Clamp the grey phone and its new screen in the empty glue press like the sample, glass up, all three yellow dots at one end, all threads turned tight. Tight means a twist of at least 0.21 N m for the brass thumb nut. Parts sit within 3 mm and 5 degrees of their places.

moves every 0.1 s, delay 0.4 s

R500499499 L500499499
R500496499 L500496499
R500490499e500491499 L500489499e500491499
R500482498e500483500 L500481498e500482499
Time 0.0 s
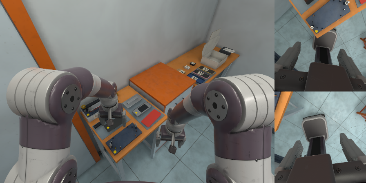C544 R538659326500600500600500495094e544543291 L473646346500600500600500494094e462543295

R500477498e500478500 L500477498e500478500
R500478498e500479500 L500478498e500479500
R500482499e499481503 L500482499e500480502
R500490499e499488504 L500490499e501487503
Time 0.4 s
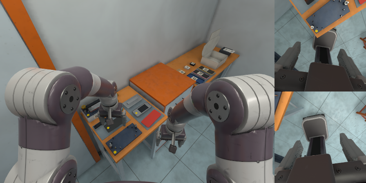C544 R538658326500600500600500495094e545543290 L473645346500600500600500494094e462543295

hold
hold
hold
R500498499
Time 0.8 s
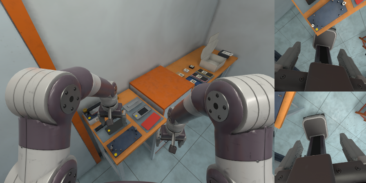C543 R538658326500600500600500495094e545543291 L473645346500600500600500494094e462543295

hold
B500499502
B501497508
B503493516
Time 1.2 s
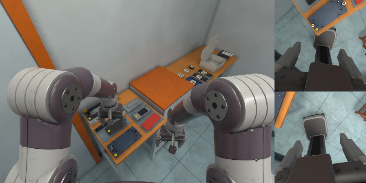C544 R538659326500600500600500495094e544543291 L473646346500600500600500494094e462542295

B504490525
B505487532
B506484539
B508481546
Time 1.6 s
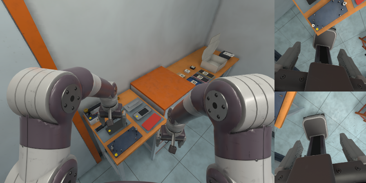C543 R538659326500600500600500495094e545543291 L474646346501600500600499494094e462542296

B509478553
B510476558
B511474564
B512471569
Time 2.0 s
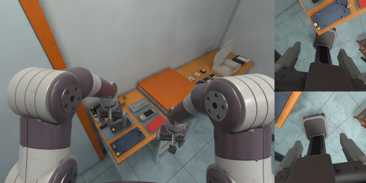C543 R538659326500600500600500495094e545543291 L473646346501600500600499494094e462542296

B513470573
B514469576
B515468580
B515466583
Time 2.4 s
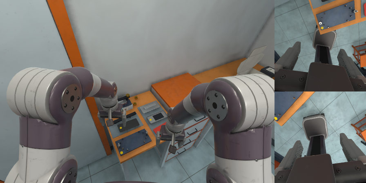C543 R538659326500600500600500495094e545543291 L473646346501600500600499494094e462542295

B515465585
B515465585
B516466585
B516466584
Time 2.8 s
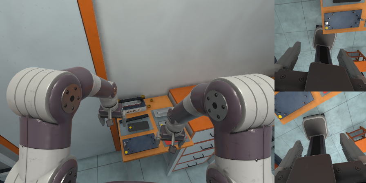C543 R538659326500600500600500495094e544543289 L473646346501600500600499494094e461542296

B515467582
B514467581
B514468578
B513470574
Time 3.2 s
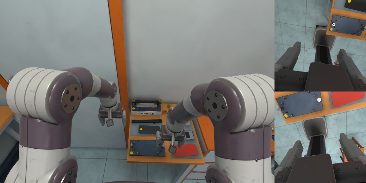C543 R538659326500600500600500495094e544543290 L473646346500600500600500494094e461542296

B512471571
B511473566
B511475560
B510478554
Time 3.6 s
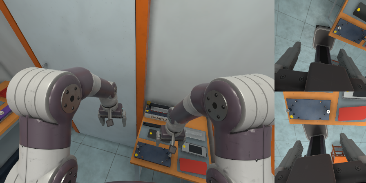C543 R538659326500600500600500495094e544543289 L473646346501600500600499494094e461542296

B508481547
B507483541
B505486534
B504489527
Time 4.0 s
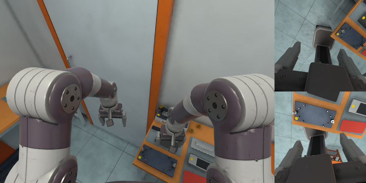C543 R538659326500600500600500495094e544543291 L473646346500600500600500494094e461542295

B503492518
B502495510
hold
hold
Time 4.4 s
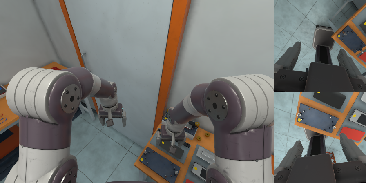C544 R538659326500600500600500495094e544543290 L473646346500600500600500494094e461542295

hold
R506504496500497500500
R515510494500494500500
R525517490500490500500
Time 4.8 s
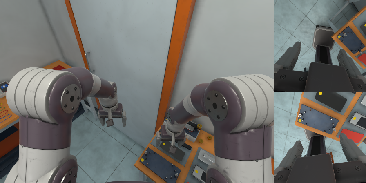C544 R538659326500600500600500495094e544543291 L473646346500600500600500494094e461542295

R533523487500487500500
R538527484500484500500
R541529482500482499500
R542530482501482499500
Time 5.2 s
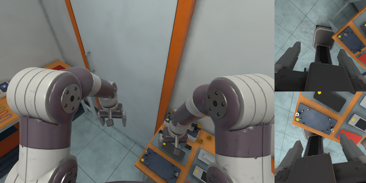C543 R542662325500600500600500501094e546543292 L473646346501600500600499494094e462542295

R542531482501483499500
R543531482500482499500
R542530483500482500500
R542528484501482500500
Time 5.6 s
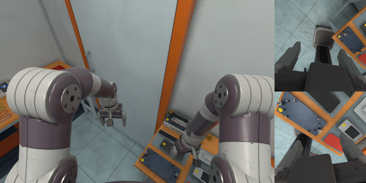C544 R558674319499600500597501525094e554549300 L473646346501600500600499494094e462542295

R542527484501482499500
R542528484500482499500
R542528485500483499500
R541527486500484499500
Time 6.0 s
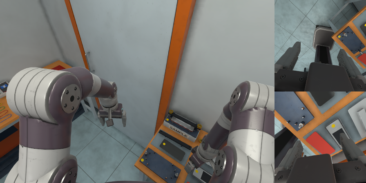C544 R576688311499600500587501549094e572561306 L473646346501600500600499494094e462542295

R537524487500485499500
R529518490500488498500
R520512493501492498500
R510505496500496499500
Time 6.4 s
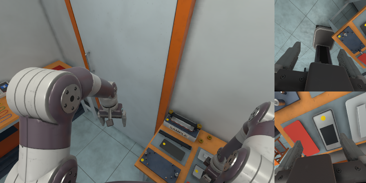C543 R594701305499600500572501570094e588574301 L473646346501600500600499494094e462542295

R503500499500498499500
hold
hold
hold
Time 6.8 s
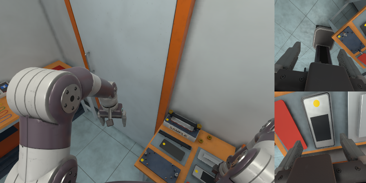C544 R604709301499600500560500580094e598583296 L473646346500600500600500494094e461542295

R500499499
hold
R500498499
hold
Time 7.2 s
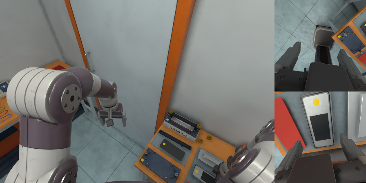C544 R605709301500600500559500581094e598583296 L473646346500600500600500494094e461542295

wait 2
R496503502
R492508505
R489514508
R488519510
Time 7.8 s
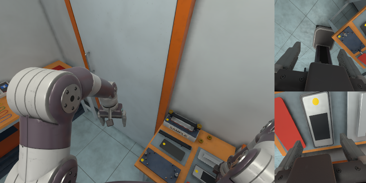C544 R605708301500600500559500581094e598583296 L473646346500600500600500494094e461542295

R490520507
R494517503
R498512501
R499508500
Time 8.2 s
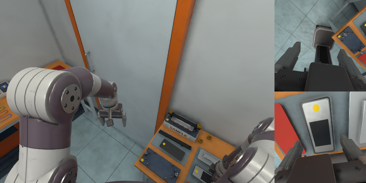C543 R601714305500600500559500581094e595589299 L473646346500600500600500494094e462542295

hold
R500500499
hold
hold
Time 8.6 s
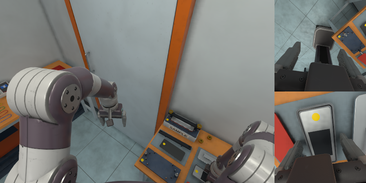C544 R600720306500600500559500581094e594594300 L473646346500600500600500494094e461542295

R499499499500501499471
hold
R499499499500500500500
hold
hold
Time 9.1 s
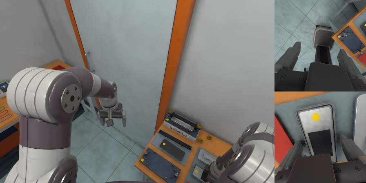C544 R600721306500600500559500581094e594595300 L473646346500600500600500494094e462542295

hold
R499491499
R499481499
R498470500
